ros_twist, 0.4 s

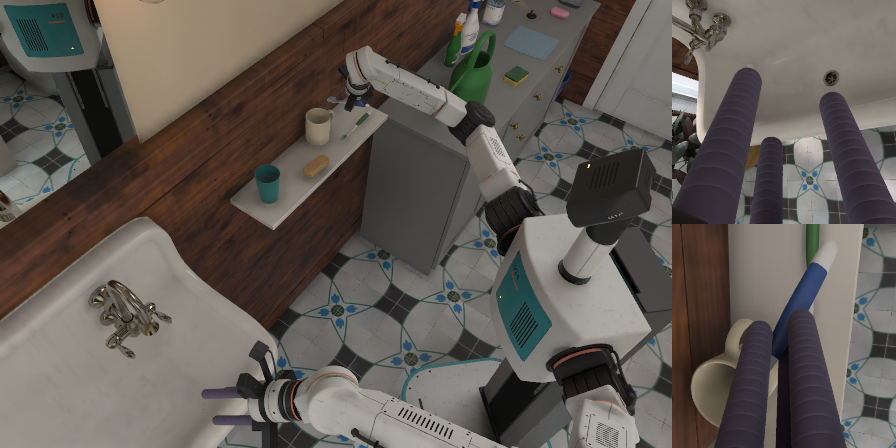R 380 -778 1140, -4 -45 -89, -100 -1 5, 15. L 807 163 1270, 79 -29 -53, -56 -70 -45, 46. Camera 699 531 2243, -13 -60 -79, -99 16 5

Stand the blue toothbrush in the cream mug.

right_twist: {linear: {x: 0.066, y: -0.001, z: 0.065}, angular: {x: 0.10, y: -0.54, z: -0.40}}
right_gripper: {position: 0.000}
left_twist: {linear: {x: 0.000, y: 0.000, z: 0.000}, angular: {x: 0.00, y: 0.00, z: 0.00}}
left_gripper: {position: 0.046}
